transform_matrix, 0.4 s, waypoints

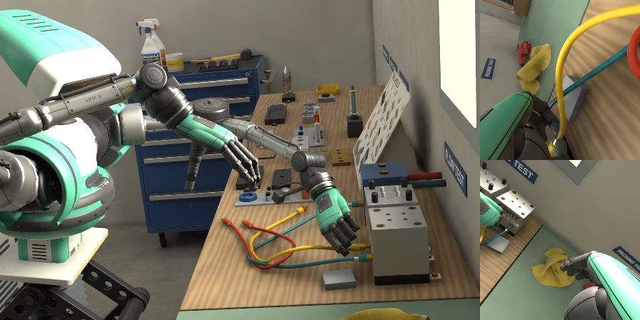R 437 -263 1143, 0 0 -100, 100 0 0, 96, tips 15 -12 123, 21 106 124, 4 106 125, -13 107 122, -28 104 102. L 660 -27 890, 51 -4 -86, 8 100 0, 0, tips 17 -36 107, 19 -55 109, 6 -45 63, -10 -43 56, -22 -42 51. Base. Camera 646 -1456 1537, -14 95 -28, 99 11 -10
right matrix: 0.000 1.000 -0.001 0.437 1.000 0.000 0.000 -0.263 0.000 -0.001 -1.000 1.143; gripper: 0.096; thumb: 0.015 -0.012 0.123; index: 0.021 0.106 0.124; middle: 0.004 0.106 0.125; ring: -0.013 0.107 0.122; little: -0.028 0.104 0.102
left matrix: -0.856 0.081 0.511 0.660 0.071 0.997 -0.038 -0.027 -0.512 0.004 -0.859 0.890; gripper: 0.000; thumb: 0.017 -0.036 0.107; index: 0.019 -0.055 0.109; middle: 0.006 -0.045 0.063; ring: -0.010 -0.043 0.056; little: -0.022 -0.042 0.051
base: 0.000 0.000 0.000

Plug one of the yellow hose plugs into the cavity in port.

right matrix: 0.000 1.000 0.000 0.437 1.000 0.000 0.000 -0.263 0.000 0.000 -1.000 1.143
left matrix: -0.855 0.082 0.512 0.668 0.072 0.997 -0.039 -0.024 -0.513 0.003 -0.858 0.892; thumb: 0.018 -0.047 0.102; index: 0.021 -0.045 0.102; ring: -0.011 -0.043 0.055; little: -0.022 -0.041 0.051
